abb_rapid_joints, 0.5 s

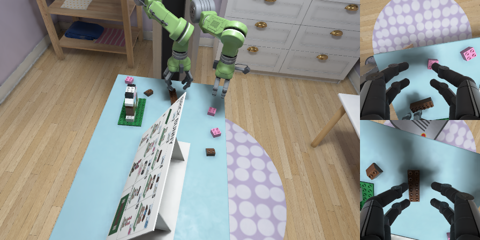R joints -57 23 43 26 143 113 73, 365 249 796, 0 0 -100, -61 80 0, 42, tips 19 -29 147, 18 29 147, -18 29 146, -18 -29 146. L joints 43 -32 74 65 128 137 -84, 332 431 824, 0 0 -100, 98 18 0, 43, tips 18 29 147, 18 -29 147, -18 -29 146, -18 29 146. Torso joints 670. Base. Camera 1115 583 1498, -61 -25 -75, -45 89 7
T_ROB_R: MoveAbsJ [-57.1,23.0,42.7,26.2,143.2,113.0,72.7], vmax, fine, tool0;
T_ROB_R: g_MoveTo 42.0;
T_ROB_R: Set_thumb [18.5,-28.8,146.5];
T_ROB_R: Set_index [18.4,29.2,146.7];
T_ROB_R: Set_middle [-18.4,28.6,146.4];
T_ROB_R: Set_ring [-18.4,-28.5,146.2];
T_ROB_L: MoveAbsJ [42.8,-31.6,73.7,64.8,128.3,136.9,-83.9], vmax, fine, tool0;
T_ROB_L: g_MoveTo 42.6;
T_ROB_L: Set_thumb [18.1,29.2,146.5];
T_ROB_L: Set_index [18.4,-29.4,146.7];
T_ROB_L: Set_middle [-18.4,-28.6,146.4];
T_ROB_L: Set_ring [-18.4,28.8,146.4];
Set_torso [670.3];
Set_base [0.0,0.0,0.0];

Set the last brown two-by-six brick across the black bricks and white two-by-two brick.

T_ROB_R: MoveAbsJ [-55.3,24.5,38.3,26.2,145.4,108.7,74.3], vmax, fine, tool0;
T_ROB_R: g_MoveTo 41.9;
T_ROB_R: Set_thumb [18.5,-29.2,146.8];
T_ROB_R: Set_index [18.4,29.1,147.1];
T_ROB_R: Set_middle [-18.4,28.9,146.5];
T_ROB_R: Set_ring [-18.4,-28.1,146.2];
T_ROB_L: g_MoveTo 42.5;
T_ROB_L: Set_thumb [18.1,29.3,146.5];
T_ROB_L: Set_middle [-18.4,-28.8,146.4];
T_ROB_L: Set_ring [-18.4,28.9,146.3];
Set_base [0.1,-0.3,0.0];
